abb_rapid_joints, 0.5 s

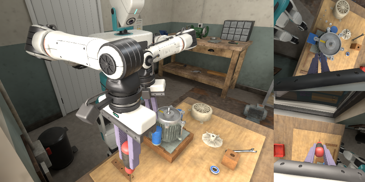R joints 120 31 -124 58 -60 90 99, 583 -299 260, 0 0 -100, -98 -18 0, 28. L joints 105 -10 -97 74 102 -96 32, 418 -76 186, 5 19 -98, 76 62 16, 10. Torso joints 389. Base. Camera 808 -420 597, -73 49 -49, 57 82 -2
T_ROB_R: MoveAbsJ [119.6,30.5,-123.5,57.8,-59.6,89.8,99.4], vmax, fine, tool0;
T_ROB_R: g_MoveTo 28.5;
T_ROB_L: MoveAbsJ [104.6,-9.8,-96.7,73.7,101.9,-95.9,31.6], vmax, fine, tool0;
T_ROB_L: g_MoveTo 10.1;
Set_torso [388.9];
Set_base [0.0,0.0,0.0];

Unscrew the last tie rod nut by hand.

T_ROB_R: MoveAbsJ [119.6,30.4,-123.5,57.7,-59.5,89.9,99.4], vmax, fine, tool0;
T_ROB_R: g_MoveTo 0.3;
T_ROB_L: MoveAbsJ [107.7,-10.3,-100.4,73.9,105.7,-93.0,93.8], vmax, fine, tool0;
T_ROB_L: g_MoveTo 8.6;
